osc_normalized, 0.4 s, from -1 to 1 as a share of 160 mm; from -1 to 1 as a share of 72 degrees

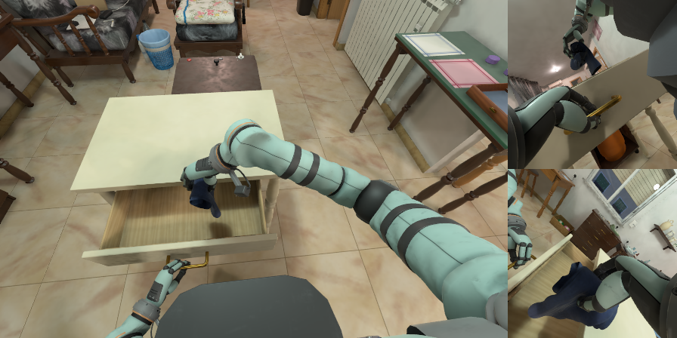R 401 94 887, 2 14 -99, 13 98 14, 26, tips 12 18 105, 18 56 105, 4 57 105. L 256 166 695, 52 -47 -71, -76 13 -64, 0, tips 13 -40 102, 18 -47 104, 4 -35 102. Base. Head -6 49. Camera 136 -6 1355, 55 -7 -83, -10 -99 1

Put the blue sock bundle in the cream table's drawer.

[0.006, 0.016, -0.075, 0.020, -0.001, -0.007, 0.43, 0.000, 0.000, 0.000, 0.000, 0.000, 0.000, 0.000, 0.000, 0.000, 0.000, 0.000, 0.000, 0.000, 0.000, 0.000, 1.00, 0.001, 0.088, 0.063, 0.007, -0.068, 0.043, 0.001, -0.016, 0.007, 0.000, 0.000, 0.000, 0.000, 0.000]
